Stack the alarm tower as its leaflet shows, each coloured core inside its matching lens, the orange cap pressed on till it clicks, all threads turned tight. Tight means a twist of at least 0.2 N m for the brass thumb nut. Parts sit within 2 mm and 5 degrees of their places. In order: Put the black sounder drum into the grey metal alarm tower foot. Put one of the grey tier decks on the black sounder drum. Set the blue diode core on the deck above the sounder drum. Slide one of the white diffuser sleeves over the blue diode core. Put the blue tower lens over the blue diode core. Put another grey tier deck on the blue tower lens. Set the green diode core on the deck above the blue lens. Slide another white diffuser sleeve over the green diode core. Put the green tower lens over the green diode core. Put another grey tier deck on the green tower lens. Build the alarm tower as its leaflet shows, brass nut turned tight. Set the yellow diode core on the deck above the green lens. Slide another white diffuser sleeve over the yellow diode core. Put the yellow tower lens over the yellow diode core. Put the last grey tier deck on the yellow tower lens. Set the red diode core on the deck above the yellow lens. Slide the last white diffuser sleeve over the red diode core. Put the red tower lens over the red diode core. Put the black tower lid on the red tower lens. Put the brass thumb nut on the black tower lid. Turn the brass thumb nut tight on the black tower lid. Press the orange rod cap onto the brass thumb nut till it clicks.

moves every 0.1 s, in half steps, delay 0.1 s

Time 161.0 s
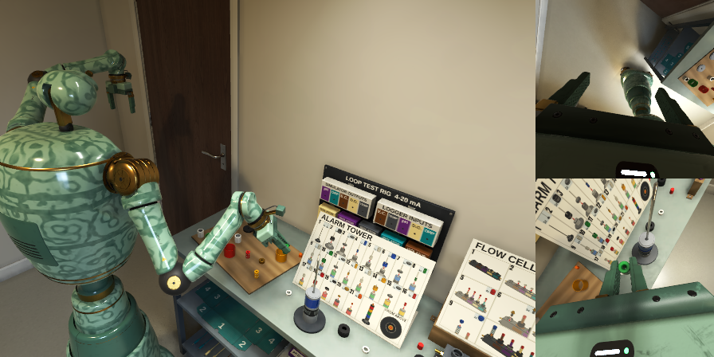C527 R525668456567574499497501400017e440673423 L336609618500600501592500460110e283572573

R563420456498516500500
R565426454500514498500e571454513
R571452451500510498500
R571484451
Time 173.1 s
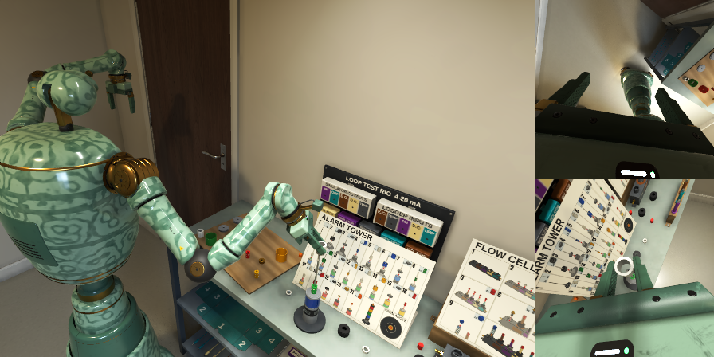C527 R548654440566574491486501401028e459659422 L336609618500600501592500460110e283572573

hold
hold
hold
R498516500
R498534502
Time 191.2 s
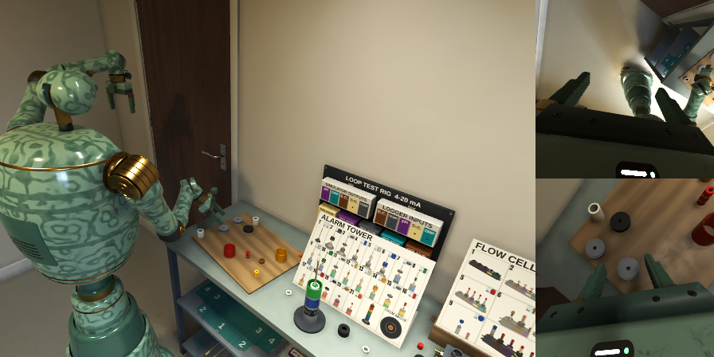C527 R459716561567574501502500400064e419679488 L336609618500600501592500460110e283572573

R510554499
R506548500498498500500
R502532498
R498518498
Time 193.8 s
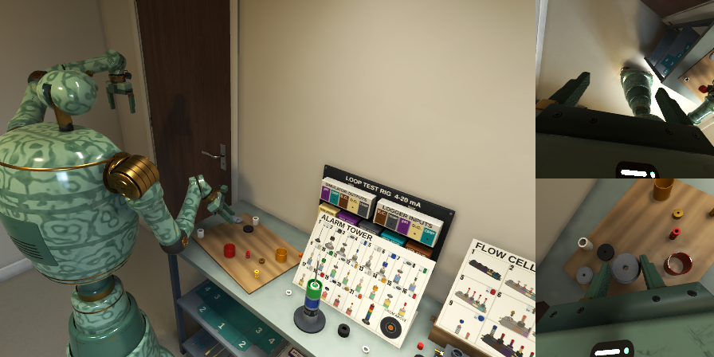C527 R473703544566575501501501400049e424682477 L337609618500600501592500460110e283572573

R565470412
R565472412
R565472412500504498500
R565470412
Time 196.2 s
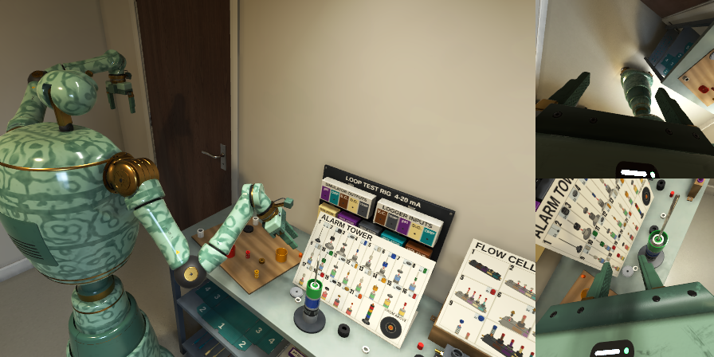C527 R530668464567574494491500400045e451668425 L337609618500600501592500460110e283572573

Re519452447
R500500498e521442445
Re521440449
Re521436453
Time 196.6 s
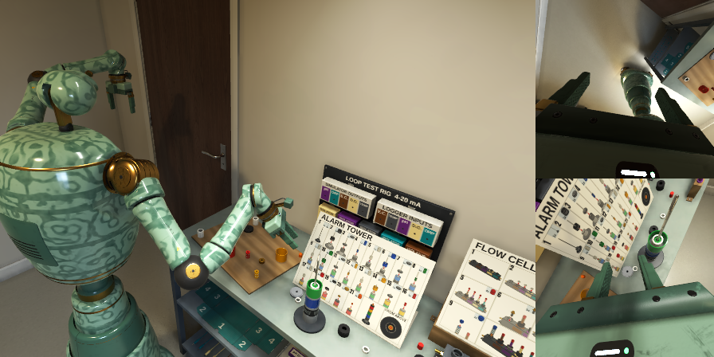C527 R530668464567574493490500400045e454659416 L337609618500600501592500460110e283572573

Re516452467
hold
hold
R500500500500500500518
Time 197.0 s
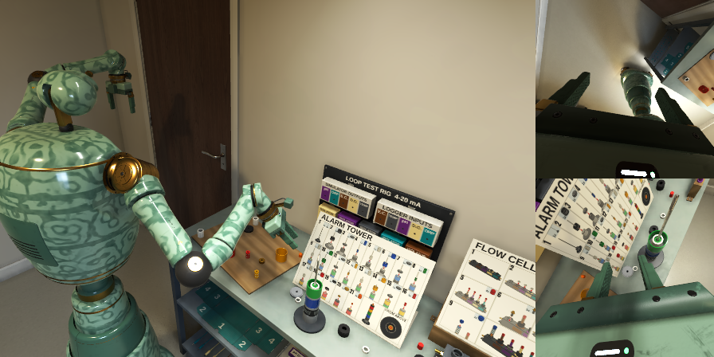C527 R530668464567574494491500400045e457649409 L336609618500600501592500460110e283572573

R500508502500494500500
R500520504500488500500
R500540506500478500500
R501558510500470500500
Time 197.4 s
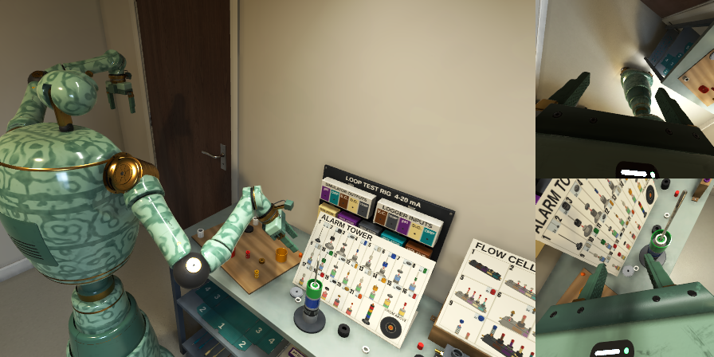C527 R530671465567574497497500400063e456650408 L336609618500600501592500460110e283572573

R501568512500466500500
R503574512502464500500
R505576510502462500500
R506580508502462500500
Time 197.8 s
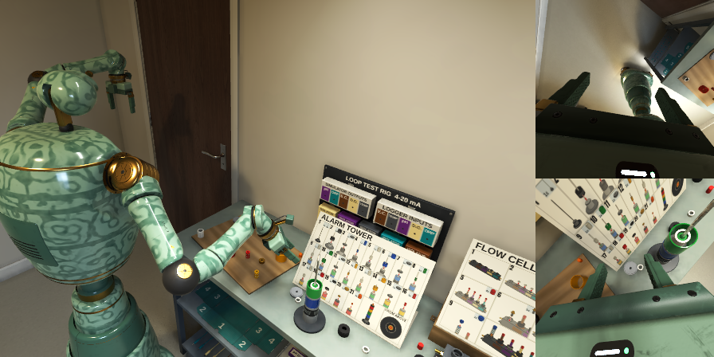C527 R531686468565575514521500402063e450652405 L336609618500600501592500460110e283572573

R508584505500462500500
R512588503500462500500e502494498
R516590501502462500500e514488503
R518586499502466500500
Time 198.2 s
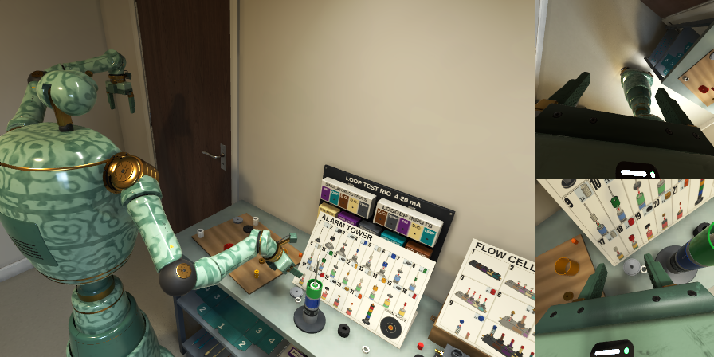C527 R534704469559575531547500412063e448651403 L336609618500600501592500460110e283572573

R516566495500474500500e539468508
R512542493500484500500e540462505
R506520496500492500500e526472502
Re510488501
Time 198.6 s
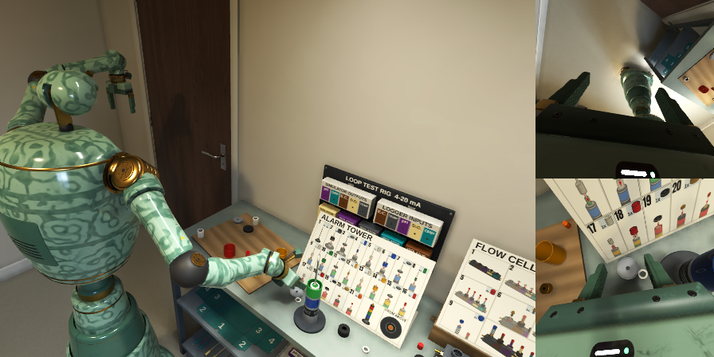C527 R537716469553574541561500420063e456645404 L337609618500600501592500460110e283572573

hold
hold
R504512504e510496507
R507526510e523494519
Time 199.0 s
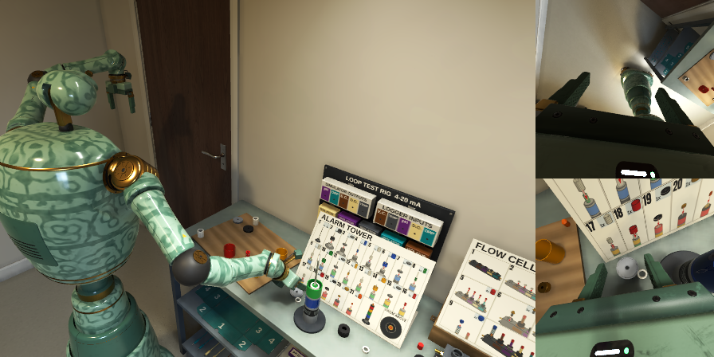C527 R537717469553574541561500421063e457644405 L336609618500600501592500460110e283572573

R509542511e530496528
R509550509500498498500e528500532
R504546504e524502529
R500534500e515502521
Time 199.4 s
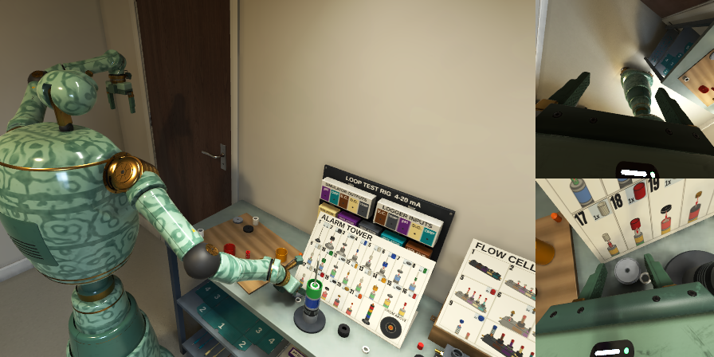C527 R539726471553574541562500421063e463643410 L337609618500600501592500460110e283572573

R498522498
R498512500
hold
R500500500
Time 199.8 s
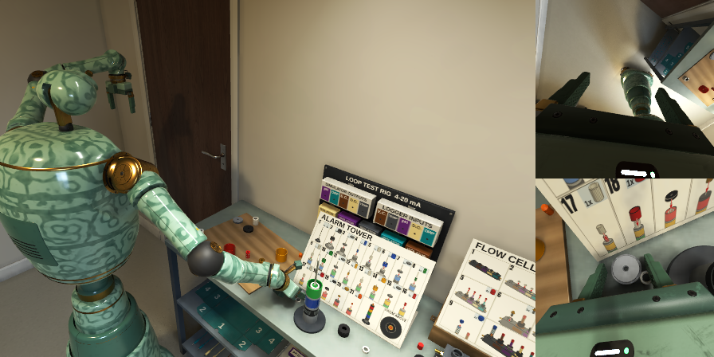C527 R538730471553574541562500421063e464644413 L337609618500600501592500460110e283572573

hold
R500500498500500500483
hold
R500498500
hold
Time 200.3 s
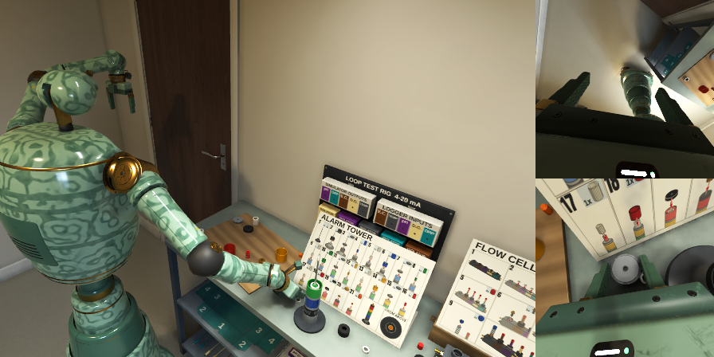C527 R538730471553574541562500421049e464644413 L336609618500600501592500460110e283572573

R500490500500500500496
R500476500
R498452500500502502500
R494422498500508502500
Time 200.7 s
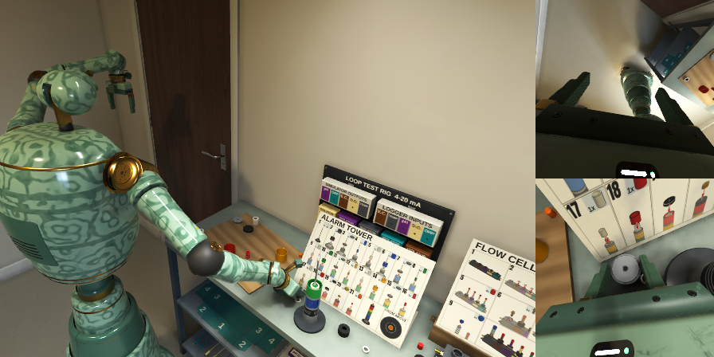C527 R539727471553574541561500421049e464643412 L337609618500600501592500460110e283572573

R488404499500514500500
R482394495500522498500e457494451
R482390493500526498500e453506459
R481388491500530500500e454520471
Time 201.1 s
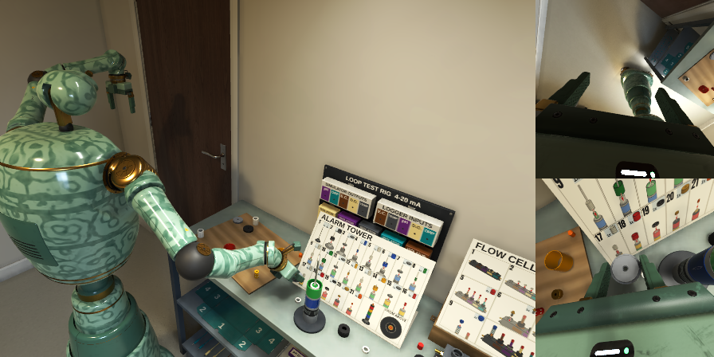C527 R535707470557574534552500414049e460637403 L336609618500600501592500460110e283572573

R485392489500530500500e465520482
R493392484500530500500e476526496
R502392476500532500500e492512501
R510394469500534500500
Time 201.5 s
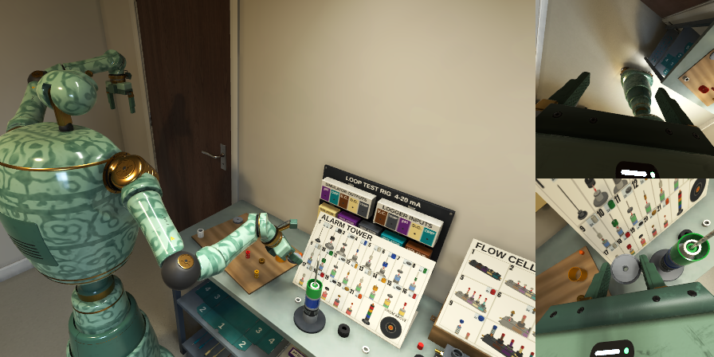C527 R533684467563574522533500405049e452641399 L336609618500600501592500460110e283572573

R518396463500534500500
R526400460500534500500e527488514
R533406452500534500500e527498522
R538414441500534500500e527490518
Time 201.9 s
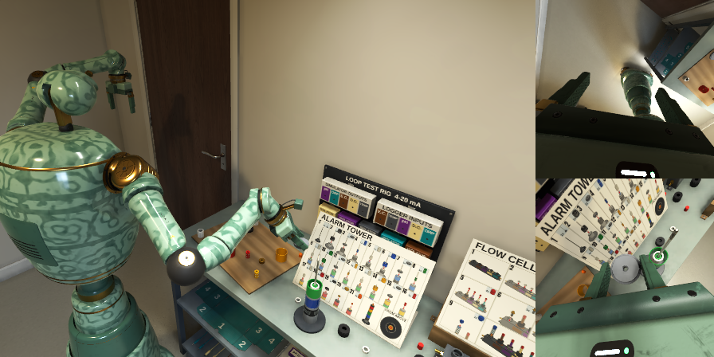C527 R537662459567574506509500400049e455639400 L336609618500600501592500460110e283572573

R542438429498530500500
R545472419498526500500
R537502427500520500500
R521522457
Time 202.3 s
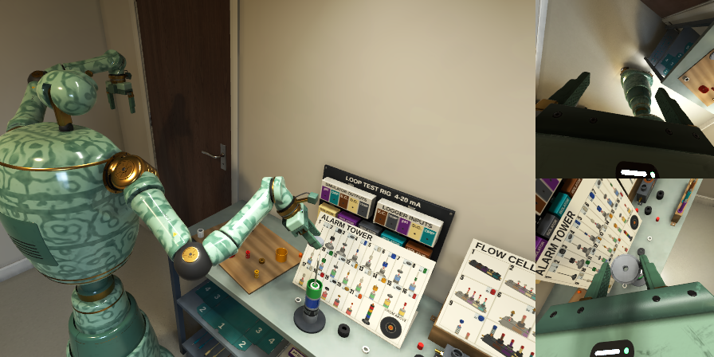C527 R546652444566574493489500401049e459637402 L336609618500600501592500460110e283572573

R509524481500504498500
hold
R500502500
hold
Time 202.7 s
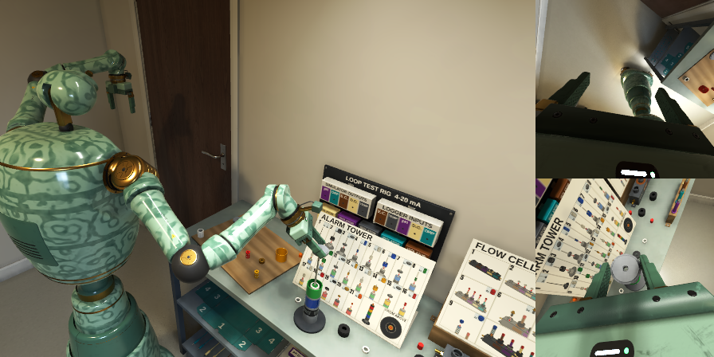C527 R548656441567574491486500401049e458638402 L336609618500600501592500460110e283572573

hold
R498506498
R496512498
R498520498
R498528500
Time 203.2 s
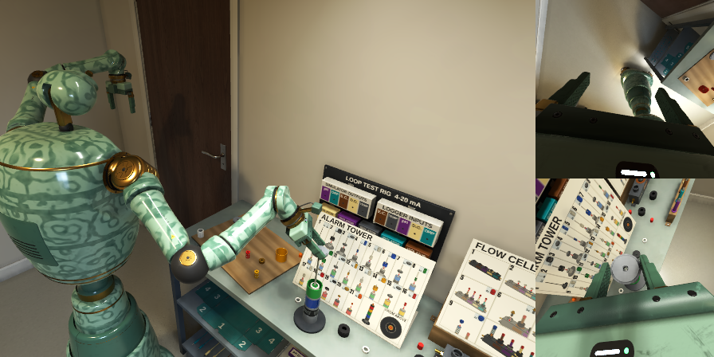C527 R547657440567574491486500401049e457639402 L337609618500600501592500460110e283572573

R500548500
R500568500
R498580498
R498582498
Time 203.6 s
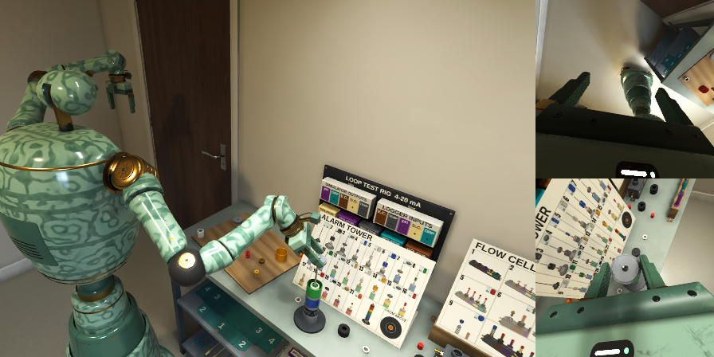C527 R548667441567574490486500401049e455641402 L337609618500600501592500460110e283572573

R498580498
R498574498
R498556498
R498534498
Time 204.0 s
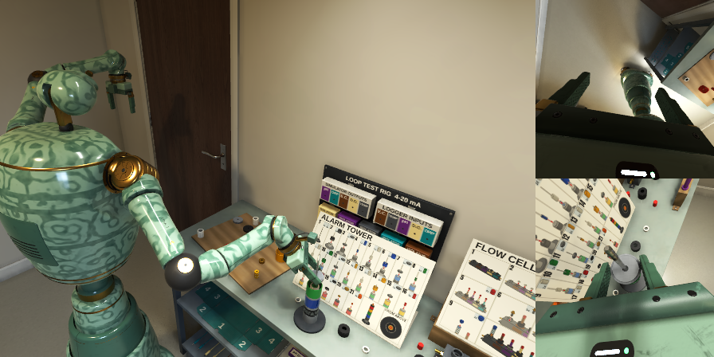C527 R548684441567574491486500401049e452646402 L336609618500600501592500460110e283572573

R498520498
R498512498
R498506498498500502500
hold
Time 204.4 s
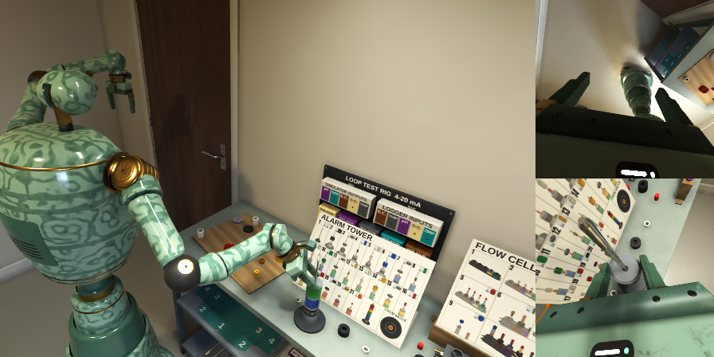C527 R548689441567574491486501401049e452647403 L336609618500600501592500460110e283572573

hold
R500500500500500500500
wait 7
R500500500500500500515
hold
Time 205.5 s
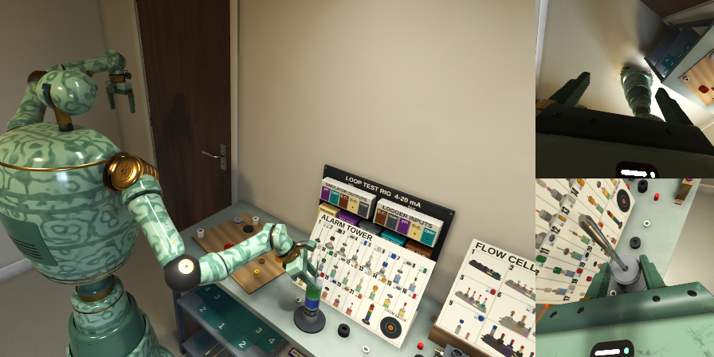C527 R547689441567574491486500401049e452647403 L336609618500600501592500460110e283572573

hold
hold
hold
R490494501
R472490502500500500468
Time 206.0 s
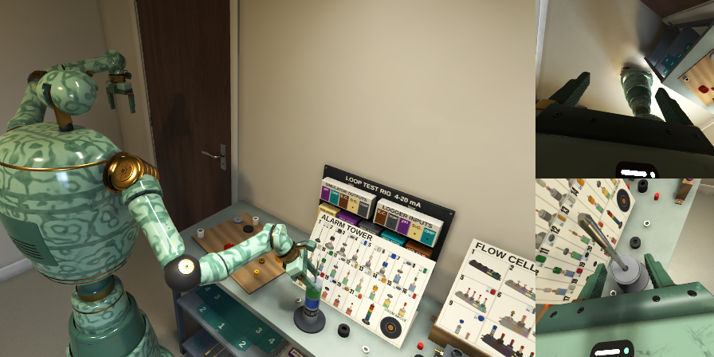C527 R548690441567574491486500401064e452647403 L336609618500600501592500460110e283572573

R444484508
R419478517
R412490538500500502500
R418516561500498502500
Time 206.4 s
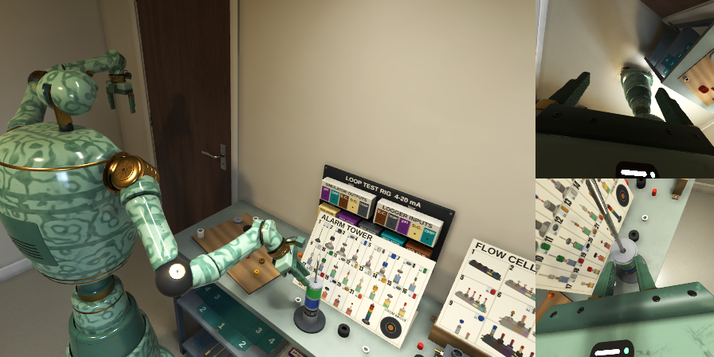C527 R537686443567574491486500401032e446649399 L337609618500600501592500460110e283572573

R427538577e487536521
R431546583500498500500e492542531
R431546585500496500500e496544536
R431546585
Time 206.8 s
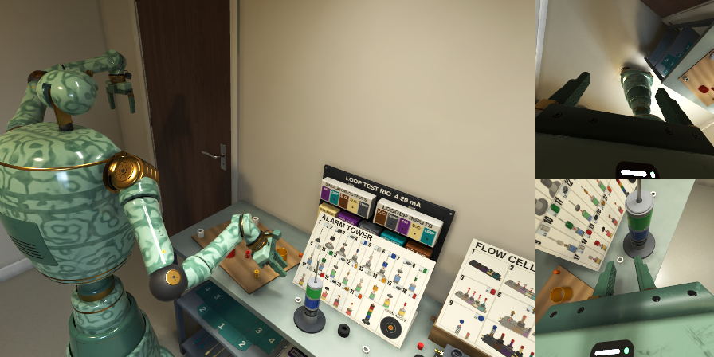C527 R521692457567574491487500401032e442655402 L337609618500600501592500460110e283571573

R433546584502496502500
R433546584
R435550580500496502500
R441552576
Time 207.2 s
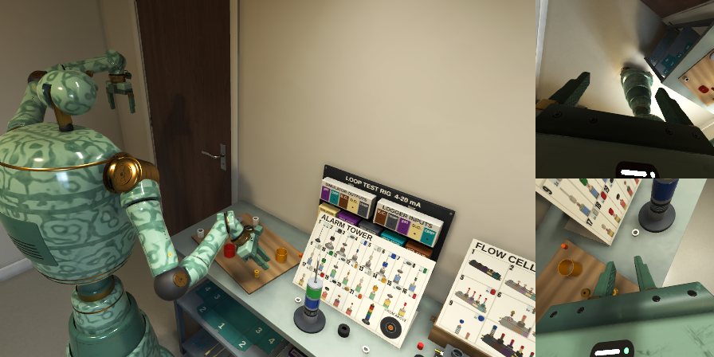C527 R507702475567574493489500401032e441665412 L337609618500600501592500460110e283572573

R460552557
R484546529500498500500
R498530506
R502514500
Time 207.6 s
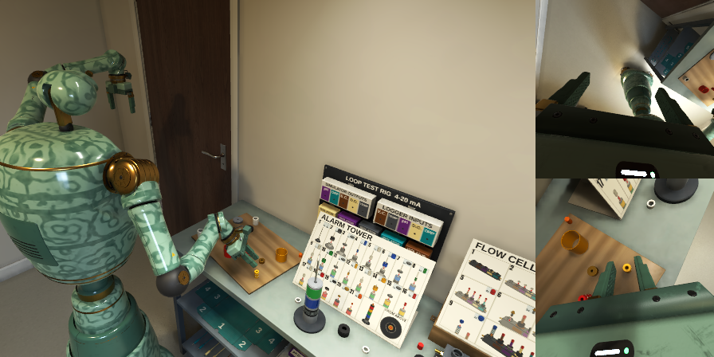C527 R498713487567574493491499400032e439672421 L336609619500600501592500460110e283572573

hold
hold
R500500498
R504508498
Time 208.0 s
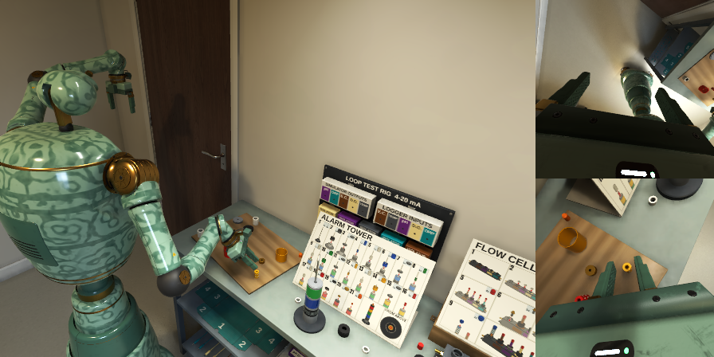C527 R499714487567574494491499400032e439672421 L336609618500600501592500460110e283572573

R508520497502500500500
R510538499
R508550499
R504542500
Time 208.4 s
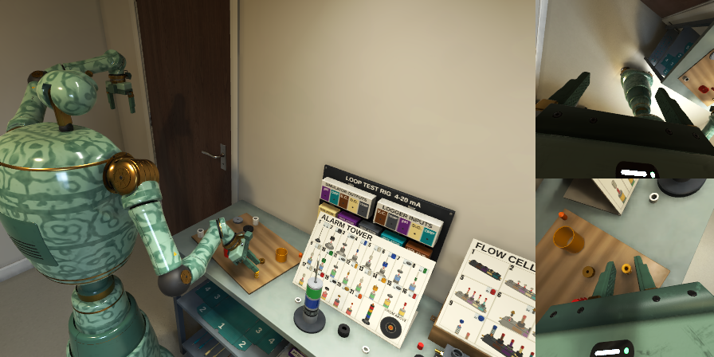C527 R500719487567574494491500400032e440671421 L336609618500600501592500460110e283572573

R502528500
R500516500
R500510500
R498506500
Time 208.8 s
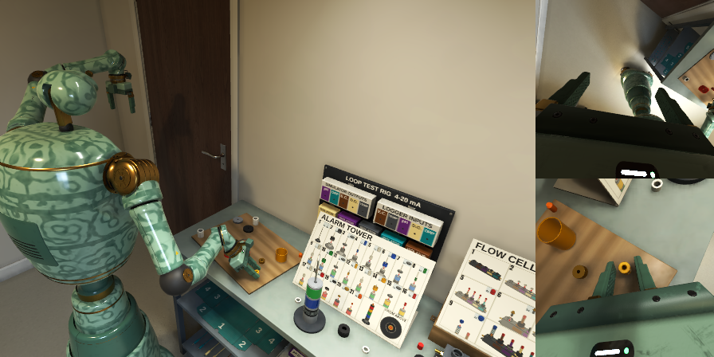C527 R501726487567574494491500400032e441672422 L336609618500600501592500460110e283572573

hold
hold
R500498498500500500482
hold
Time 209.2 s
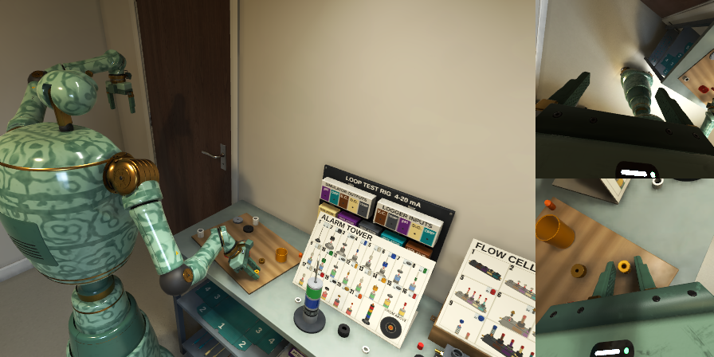C527 R501727487567574494491500400032e441672422 L336609618500600501592500460110e283572573

hold
hold
R500496500
R500484500500500500497
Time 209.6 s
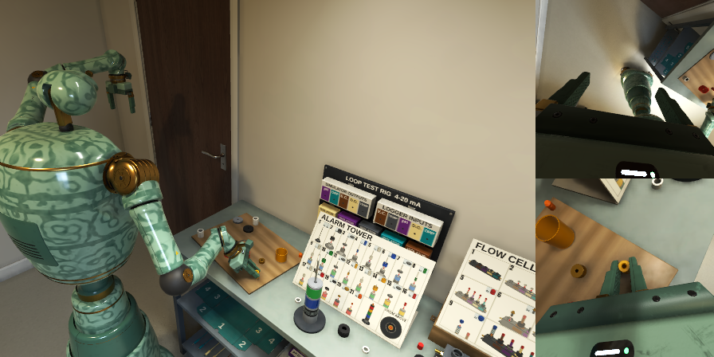C527 R501727487567574494491500400016e441672422 L336609618500600501592500460110e283572573

R500466500
R502436500
R506410496
R517400483
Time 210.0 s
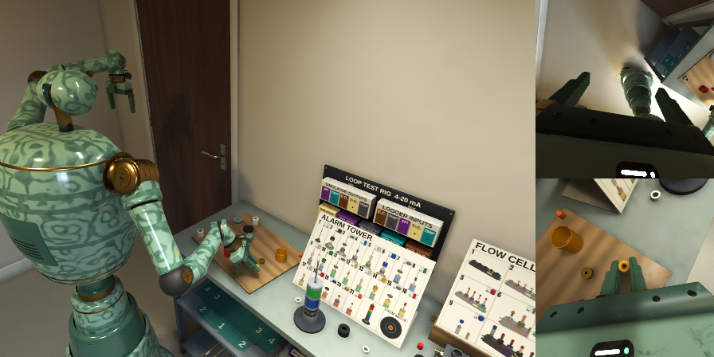C527 R501717487567574495491500400016e441671421 L337609618500600501592500460110e283572573

R530404470500502500500e507488486
R543410457e511482481
R551416449498504500500
R555418446
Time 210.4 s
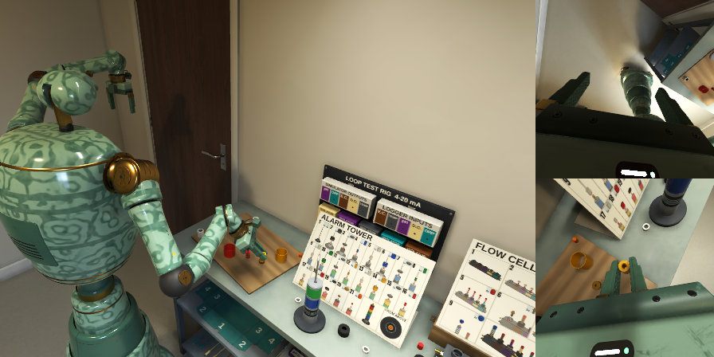C527 R508697480566575494491500400016e442668417 L336609618500600501592500460110e283572573

R555418446
R553420447500502500500
R553420447500504500500
R553418447
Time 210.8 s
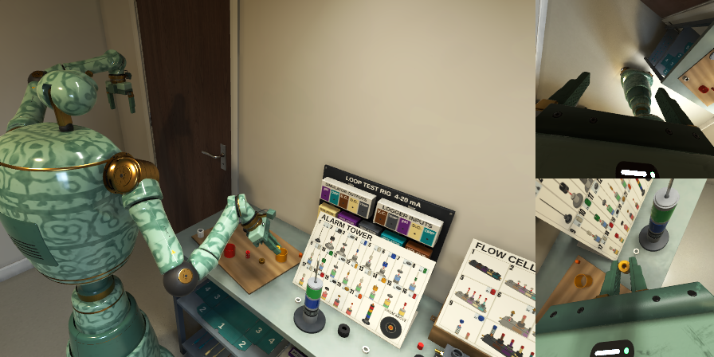C527 R519680468566575493489500401016e447662413 L336609618500600501592500460110e283572573

R553418447
R555418444500504498500
R555418444
R555422446e530474506
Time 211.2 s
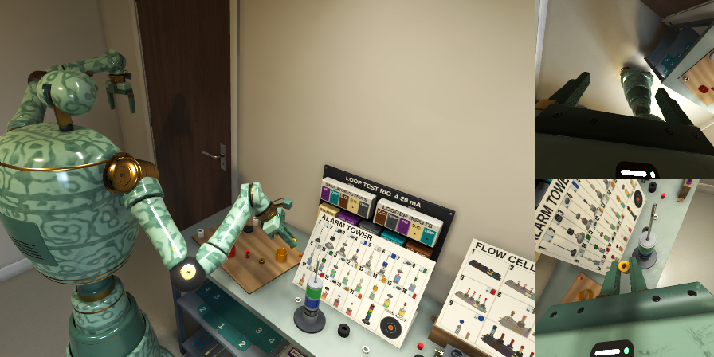C527 R530663457566575492487500401016e453656411 L336609618500600501592500460110e283572573

R557428444498502500500
R560454440
R560484438500502498500
R543510455
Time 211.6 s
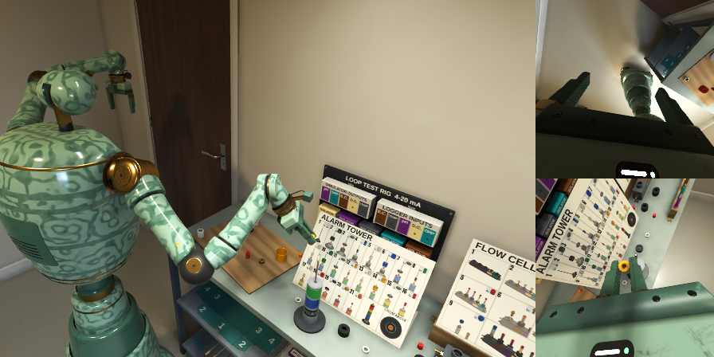C527 R542651445566575491486500401016e459650412 L336609618500600501592500460110e283572573

R523522477
R508520494
hold
hold
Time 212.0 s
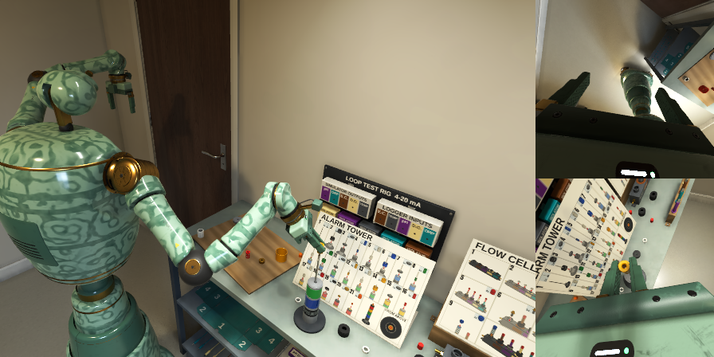C527 R547654441566574491486500401016e458650411 L336609618500600501592500460110e283572573

hold
hold
hold
R498500500
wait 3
R500506500
R500514500
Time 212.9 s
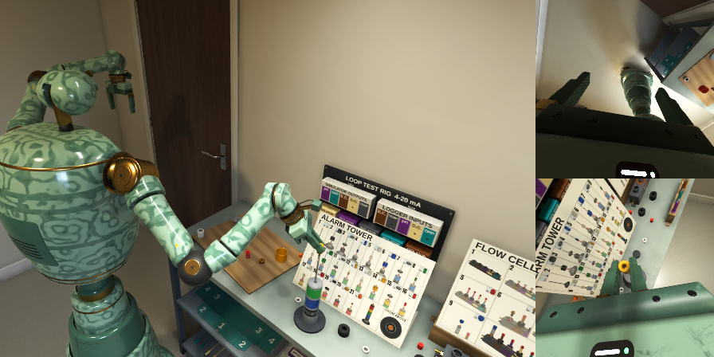C527 R547655441566574491486500401016e458651411 L337609618500600501592500460110e283572573

R500526498
R500538498
R498558500
R498578500
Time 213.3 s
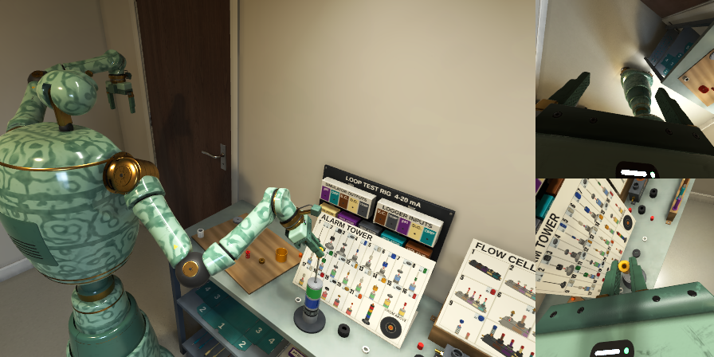C527 R547660441566574491486500401016e456652411 L336609618500600501592500460110e283572573

R498588498
R498584498
R498570498e478522505
R498550500e486518507
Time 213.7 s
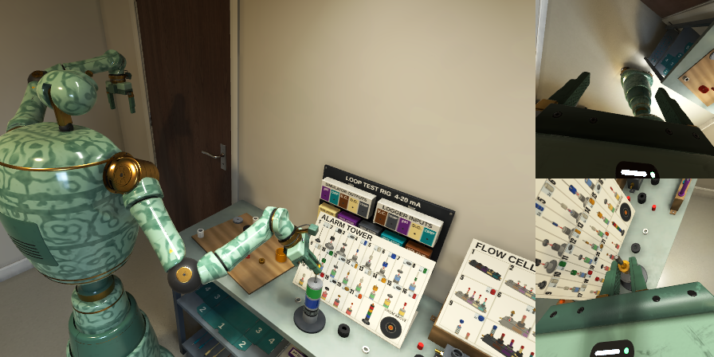C527 R547677441566574491486500401016e450657411 L337609618500600501592500460110e283572573

R500526500
hold
hold
hold
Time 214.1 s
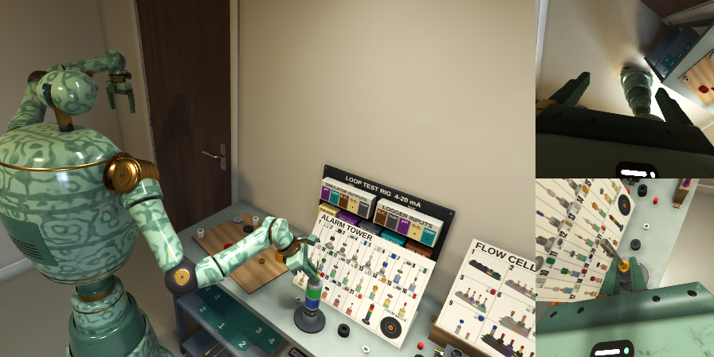C527 R547684441566574491486500401016e449660411 L336609618500600501592500460110e283572573

hold
R498502500
R498504500
hold
R500500500500500500516
hold
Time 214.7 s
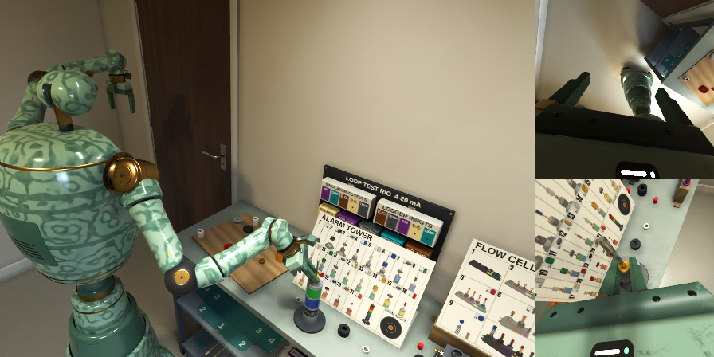C527 R547685441566574491486500401016e448660411 L337609618500600501592500460110e283572573

hold
hold
R496498498
R484494501
R468488504
